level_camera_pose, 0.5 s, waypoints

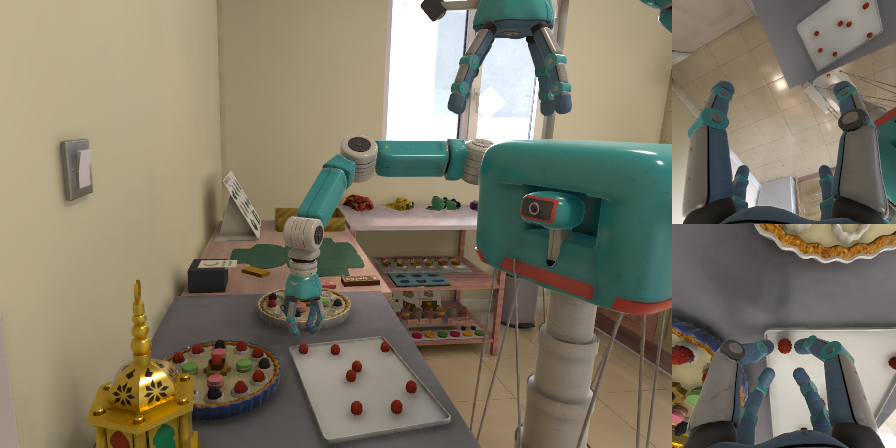R -63 447 965, 0 100 0, 87 0 -49, 35, tips 0 -24 123, 24 0 123, 0 24 123, -24 0 123. L 191 -24 544, 0 100 0, -48 0 88, 126, tips 0 73 123, 73 0 123, 0 -73 123, -73 0 123. Base. Camera 1272, 1 21 98, 100 -2 0
R484612491500600500587500451035t500500500i500500500m500500500r500500500 L548494386500600500452500588126t500500500i500500500m500500500r500500500 B500500500

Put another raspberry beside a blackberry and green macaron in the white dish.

R485615489499600499589500454035
